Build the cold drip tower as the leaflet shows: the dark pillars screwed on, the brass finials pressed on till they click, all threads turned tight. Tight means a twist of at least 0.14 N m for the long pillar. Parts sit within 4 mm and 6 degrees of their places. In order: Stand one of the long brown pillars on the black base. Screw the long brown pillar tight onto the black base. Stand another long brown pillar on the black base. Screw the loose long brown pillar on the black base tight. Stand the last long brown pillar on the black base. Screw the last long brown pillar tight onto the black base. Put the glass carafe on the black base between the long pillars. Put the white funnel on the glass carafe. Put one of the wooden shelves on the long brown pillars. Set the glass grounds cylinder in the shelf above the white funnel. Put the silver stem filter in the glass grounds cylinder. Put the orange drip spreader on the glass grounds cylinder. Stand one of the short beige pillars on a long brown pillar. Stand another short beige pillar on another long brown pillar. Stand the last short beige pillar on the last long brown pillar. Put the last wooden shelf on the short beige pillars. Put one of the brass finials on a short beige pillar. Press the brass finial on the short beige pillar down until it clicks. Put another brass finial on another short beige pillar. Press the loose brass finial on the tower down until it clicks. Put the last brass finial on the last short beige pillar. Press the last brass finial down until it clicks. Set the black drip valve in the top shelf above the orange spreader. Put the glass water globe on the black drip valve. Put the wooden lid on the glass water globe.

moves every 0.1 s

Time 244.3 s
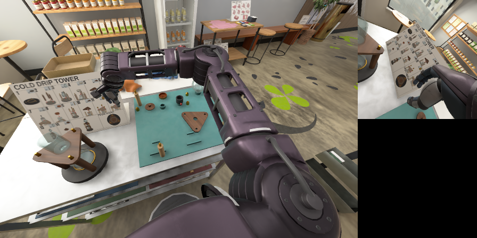C552 R430584335499600500417499556029t513519605i519561606m505561605r491534556l482533550e515540324 E472552

B493456500
B495466501
B498480501
hold
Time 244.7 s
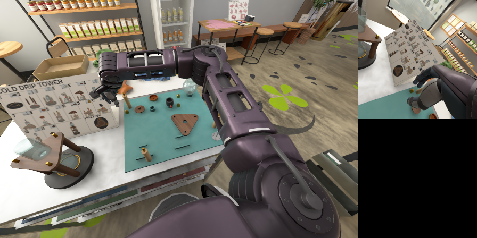C552 R429584335499600500417499556029t513519605i519561606m505561605r491534556l482533550e515540324 E472552

hold
hold
hold
hold
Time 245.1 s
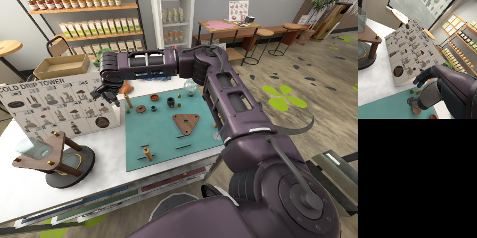C552 R430584335499600500417499556029t513519605i519561606m505561605r491534556l482533550e518540325 E472552

hold
hold
hold
R504500503
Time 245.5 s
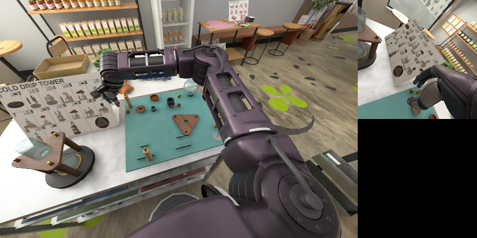C552 R430584335499600500417499556029t513519605i519561606m505561605r491534556l482533550e518540325 E472552

R511501510500501500500
R520503519500502500500
R528504527500503500500
R535505533500503500500
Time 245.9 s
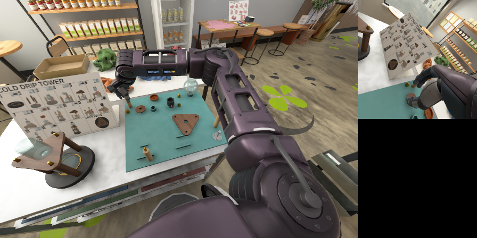C552 R440586345499600500419499559029t513519605i519561606m505561605r491534556l482533550e525542326 E472552

R538505535500503500500e532505501
R538506534500503500500e529504500
R539506534500504499500e529504498
R541506532501504499500e529506497
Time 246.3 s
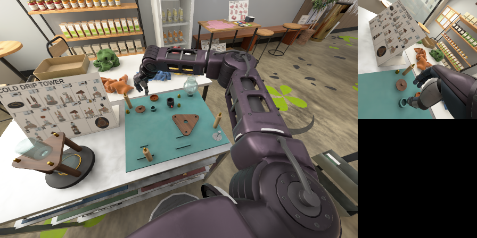C552 R457589361499600500422500563029t513519605i519561606m505561605r491534556l482533550e538544326 E472552

R543506531501504500500e529505496
R544507527500504500500
R547507524500505500500
R548507518500505500500
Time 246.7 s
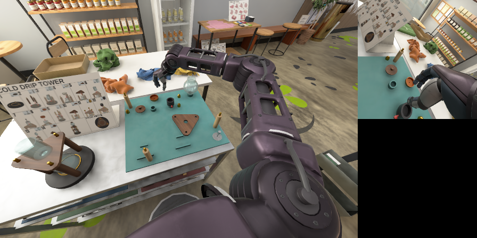C552 R477592373499600500427499568029t513519605i519561606m505561605r491534556l482533550e551546324 E472552

R550508512500505499500
R551509504500505499500
R552509496500505500500
R550508487500505500500
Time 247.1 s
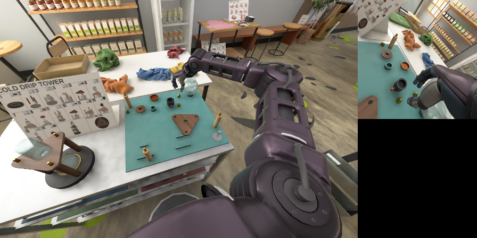C552 R499596374499600500432499573029t513519605i519561606m505561605r491534556l482533550e567549318 E472552

R548508479500505499500
R545507472500505499500
R542507468500504500500
R539507464499504500500
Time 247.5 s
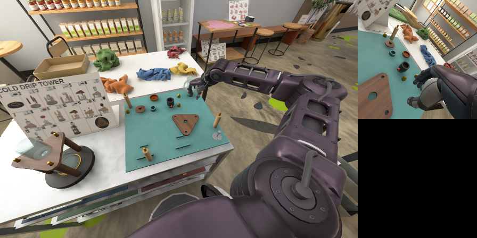C552 R519600363499600501437499578029t513519605i519561606m505561605r491534556l482533550e584550305 E472552

R537507462499504499500
R535507460499504499500
R533507459499504500500
R533507457499503500500
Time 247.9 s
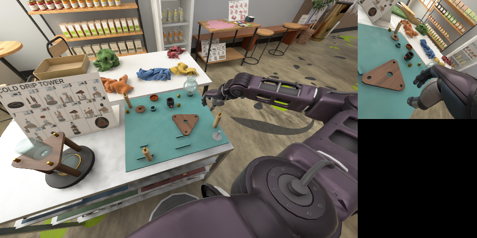C552 R534603346500600501442499582029t513519605i519561606m505561605r491534556l482533550e598550287 E472552

R531506457500503500500
R528507459500503500500
R524509464499503500500
R517517476e508509470
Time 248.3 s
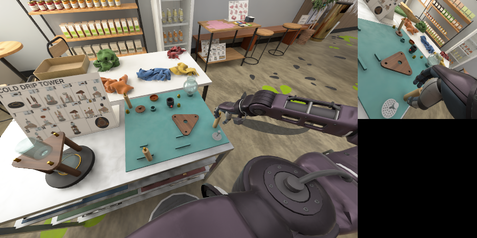C552 R546606330500600501446499584029t513519605i519561606m505561605r491534556l482533550e606546267 E472552

R509525487e504514486
R503527495e501508499
R500525498
R498517500
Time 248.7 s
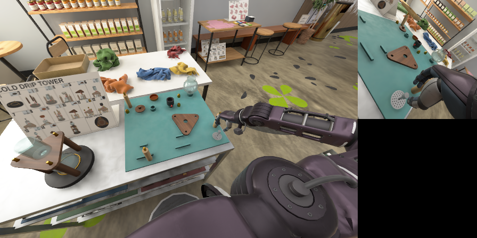C552 R548616327500600500446500584029t513519605i519561606m505561605r491534556l482533550e607549264 E472552

R498510500
R499504500
R499501500
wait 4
R498500501
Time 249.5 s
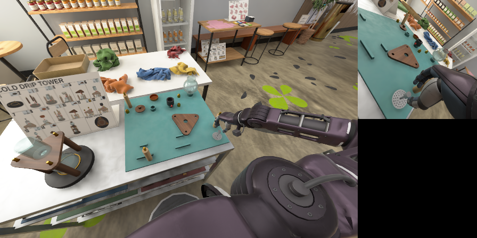C552 R548618327500600500446500584029t513519605i519561606m505561605r491534556l482533550e606550265 E472552

R497500501
hold
hold
hold
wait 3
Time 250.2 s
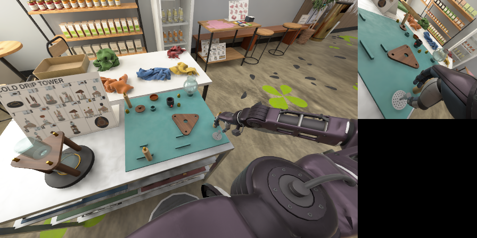C552 R548618328500600500446500584029t513519605i519561606m505561605r491534556l482533550e606550266 E472552

R500504500
R500508500500501499500
R500512500
R500515500t500506500i500494500m500495500
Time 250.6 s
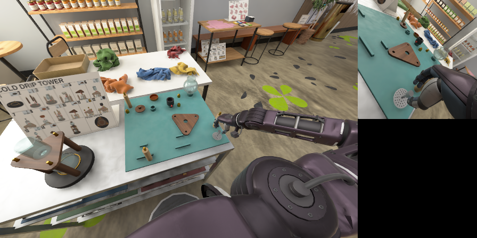C552 R548622328500600500446500584029t513519605i519561606m505561605r491534556l482533550e606550267 E472552

R499513500
R499509499t500506500i500494500m500495500
R499504499t500505500i500493500m500494500
Rt500505500i500494500m500495500
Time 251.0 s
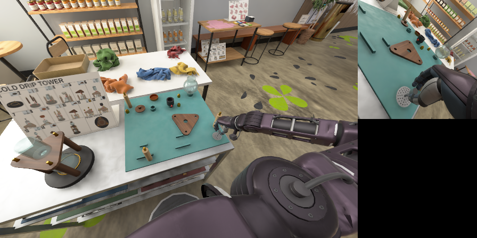C552 R548626327500600500446500584015t513526605i520552606m505554606r491534556l482533550e606551269 E472552

R499500500t500505500i500493500m500494500
Rt500505500m500494500
Rt500505498i500497499m500498499l500500499
Rt501510497i499495498m500497498r500500498l500500498
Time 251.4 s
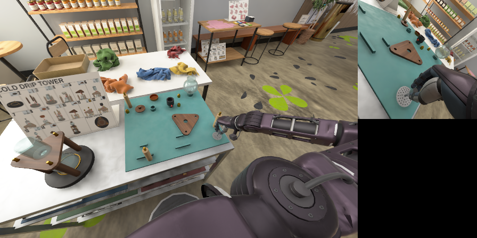C552 R548626327500600500446500584008t513528605i520548606m505550606r491534556l482533550e606551269 E472552

Rt501509497l501500498
Rt501509497m500496498r500500497l501500498
R499499500t501510497i499495498l501501498
R498493500t501511496i499493498m499494498r500500498
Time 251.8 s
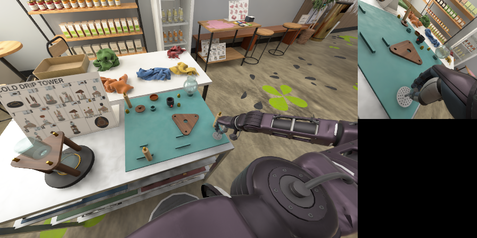C552 R548625328500600500446500584007t513530604i520548606m506550605r492534553l482533547e606551269 E472552

R498485500r500500498l500500498
R496475501t501512496r500500498l500500498
R492467503m500494497r500500498e500497496
R479466510500499500500r500500498l500500498e498501510
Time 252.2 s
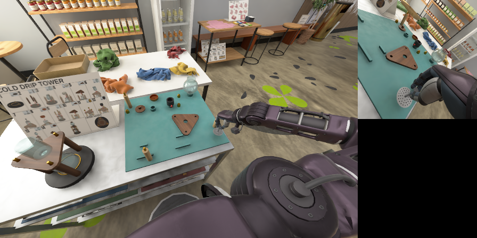C552 R546614329500600500446500584005t513530604i520547606m505550605r492534550l482534545e606550266 E472552

R467471516500498500500r500500498l500501498
R458476521500497500500
R454477522500497500500
R452477521500498500500r500501499l500501499
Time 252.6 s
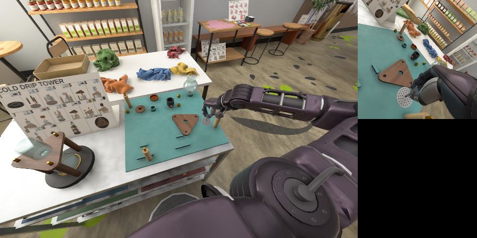C552 R528603337500600500443500582006t513530604i520547606m505550605r492534549l482535544e601550282 E472552

R452478519500498500500
R451478517500498500500
R451477515501498500500
R450477512501497500500r500501499e463490538
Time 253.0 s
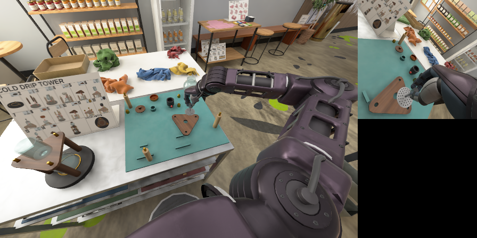C552 R507594344501600500440501580006t513530604i520547606m505550605r492535548l482535543e587549302 E472552

R450478510e463488534
R449477507500498500500e461488531
R449477504500497500500e459488527
R449477501501497500500e458486523
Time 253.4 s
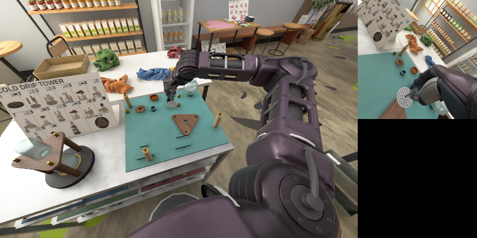C552 R485584347501600500437501578006t513530604i520547606m505550605r492535547l482535543e569543316 E472552

R449477499501498500500e457484519
R449478496501498501500
R450478493500497501500e455481511
R450478491500497500500e455477507
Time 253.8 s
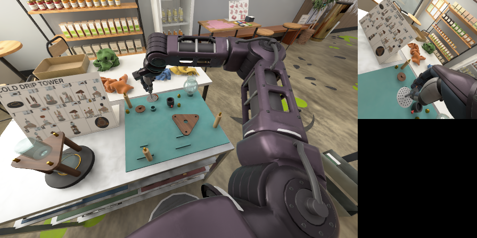C552 R463575345501600500434501575006t513530604i520547606m505550605r492535547l482535543e549536323 E472552

R451478491501498500500e454477503
R453479490501498500500e457475498
R458481490e461480496
R469486492501499501500e471490497
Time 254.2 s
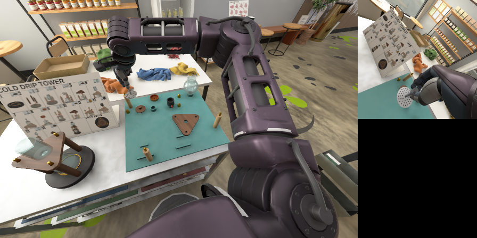C552 R444566342501600500432501574006t513530604i520547606m505550605r492535547l482535543e530526323 E472552

R481491494500499501500e483496498
R491495497e492496498
Re498498499
hold
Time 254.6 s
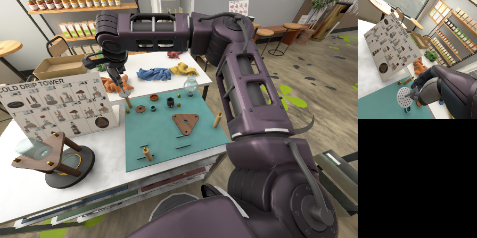C552 R441565341501600500432501573006t513530604i520547606m505550605r492535547l482535543e525524322 E472552

Ri498493497r500501500
hold
hold
R500500497
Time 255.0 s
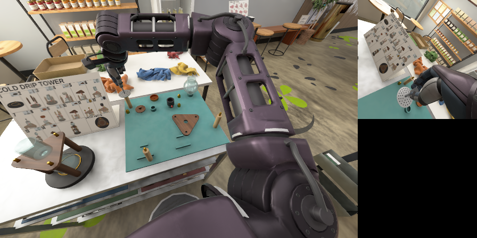C552 R441565341500600500432500573005t513530604i519547605m505550605r492536547l482535543e525524322 E472552

hold
R500499497
hold
hold
hold
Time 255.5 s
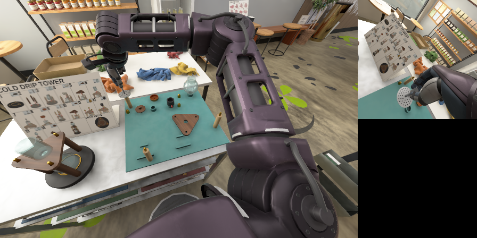C552 R441565340500600500432500573005t513530604i519547605m505550605r492536547l482535543e525524322 E472552

B500501503
B501503513
B502505528
B503508543
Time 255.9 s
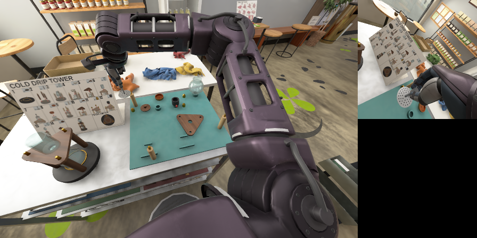C552 R441565340500600500432500573005t513530604i519547605m505550605r492536547l482535543e527524322 E472552

B504510554
B505512563
B505513569
B504514572
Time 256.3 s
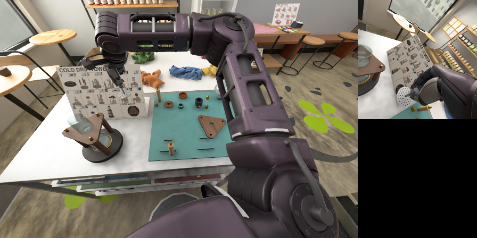C552 R441565340500600500432500573005t513530604i519547605m505550605r492536547l482535543e529524321 E472552

B504514572
B505513568
B505511562
B503509552
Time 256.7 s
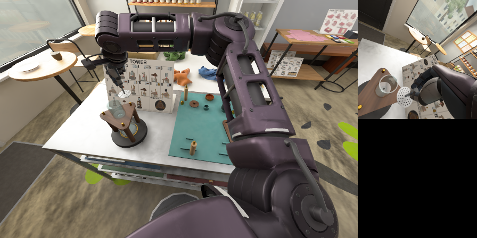C552 R441565340501600500432501573005t513530604i519547605m505550605r492536547l482535543e528524322 E472552

B502508540
B502505526
B501502511
hold
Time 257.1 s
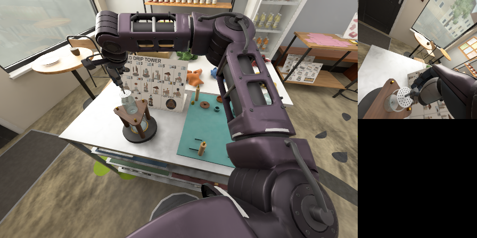C552 R441565340501600500432500573005t513530604i519547605m505550605r492536547l482535543e526524322 E472552

hold
hold
hold
hold
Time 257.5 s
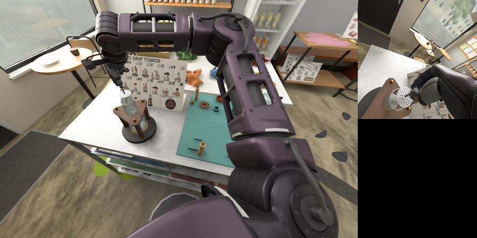C552 R441565340500600500432500573005t513530604i519547605m505550605r492536547l482535543e525524322 E472552

hold
hold
hold
hold
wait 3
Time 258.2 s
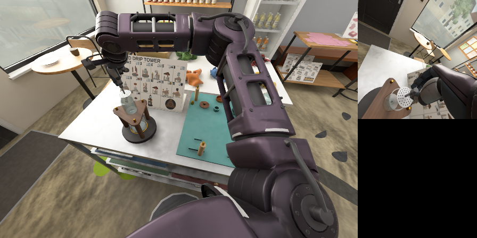C552 R441565340500600500432500573005t513530604i519547605m505550605r492536547l482535543e525524322 E472552

R500505497501500501500
R500510496501500502500
R500514496501500502500
R499516497
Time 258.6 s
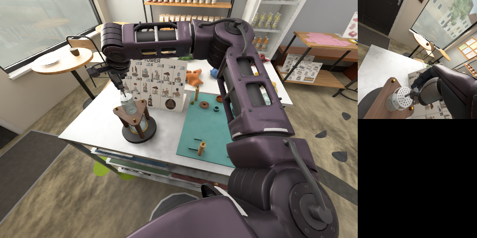C552 R441570340498600501432498573005t513530604i519547605m505550605r492536547l482535543e526526323 E472552

R499514497
R499510498500500501500
R500511499
R500514499
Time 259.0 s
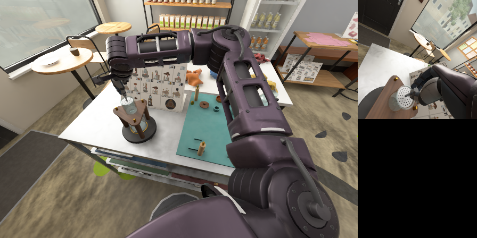C552 R441575340497600501432497573005t513530604i519547605m505550605r492536547l482535543e526529324 E472552

R500517498
R500520498
R500518498
R500515498e499505501
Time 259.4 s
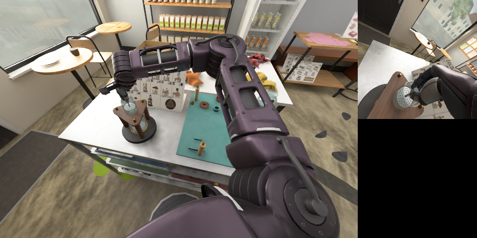C552 R441583339497600501432497573005t513530604i519547605m505550605r492536547l482535543e526534325 E472552

R500511498
R500507497
R500504498
hold
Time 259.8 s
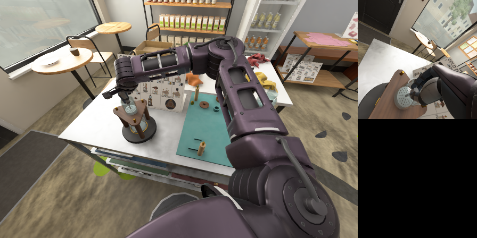C552 R441586339497600501432497573005t513530604i519547605m505550605r492536547l482535543e526535325 E472552

R500500499
hold
Rt500509497i499495498m500496498
Rt500503499i500498499m500499499
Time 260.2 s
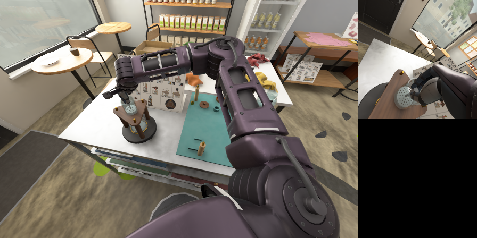C552 R441586339497600501432497573006t512530604i519547605m505550605r492536547l482535543e526535325 E472552

Rt500499500i500501500m500501500
Rt500497500i500503500m500503500
Rt500495500i500505500m500506500
Rt500493500i500509500m500509501r500498502l501498502
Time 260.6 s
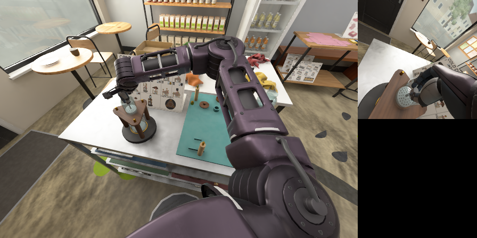C552 R441586339497600501432497573009t513529604i520551605m505550604r492536547l482535543e526535325 E472552

Rt500491500i500508500m500510501r500499503l500499502
Rt500490501i500505500m501511502r500498506l500498505
Rt500489501i500501500m501512502l500499503
Rt500488502m501513503r500500502
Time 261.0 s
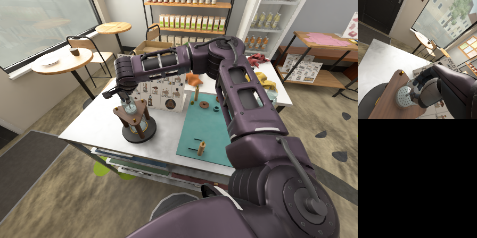C552 R441586339497600501432497573013t513528603i520557605m505552603r492534553l482533547e526535325 E472552

R499501499t500487502m501514503r500500502l500500501
Rt500486502m501515503l500500501
R499502499500500499500t501485502m500515503r500499502
Rt501486502r500500502l501500502
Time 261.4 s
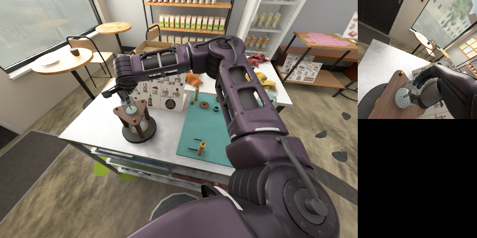C552 R441585339497600502432497573018t512525603i520556605m506557604r492534554l482533548e526535325 E472552

R500502498t501485502m500512503
R500500498t501496502i500499500m500505502
R500498498t501503500i500497499m500499500r500500499
R500494498t501509498i500495499m500496499r500500497l500500498
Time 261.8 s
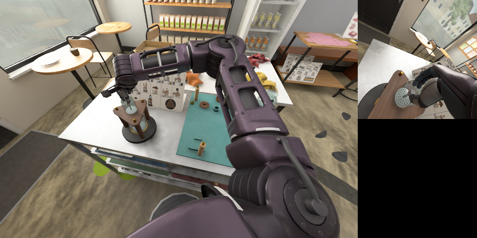C552 R441584339498600501432497573018t512526604i520555605m506559605r492534555l482533550e526534325 E472552

R500490498i500495499m500494499
R499491499t500495501i500502501m500499501r500500501l500500501
Rm500501501l500500502
hold
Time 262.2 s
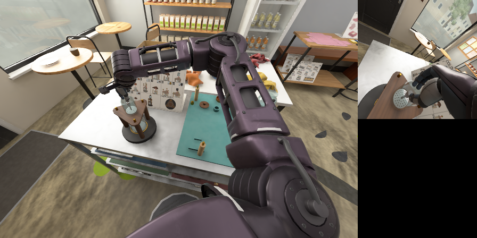C552 R441582339498600501432497573018t513525604i520555605m506556605r492534555l482533550e526533325 E472552

hold
R503494500t500499500
R508489502500502500500t500495500i500505500m500505500
R519490507500504500500t500483500i500517500m500517500
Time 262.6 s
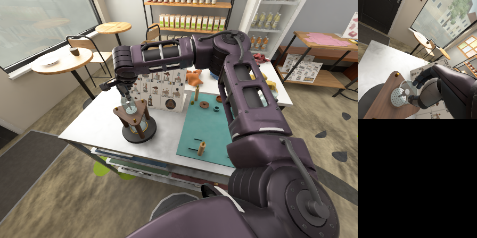C552 R444579340498600501434497575025t513521605i520558606m506559605r492534556l482533550e528532325 E472552

R530496513500507500500t500474500i500526500m500524500
R540504518500509500500m500521500e534503499
R545512520500510500500e537504497
R547515521500510499500
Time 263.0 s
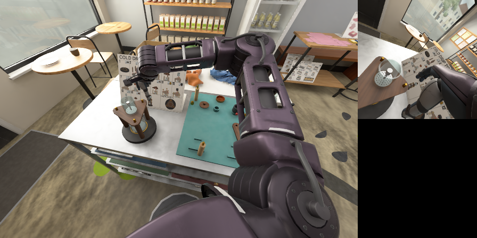C552 R462582349497600502444497583072t513497605i520582606m506582605r492534556l482533550e542533324 E472552

R546516520500510499500
R547516521500511499500
R547516521500511500500
R547516521499510500500
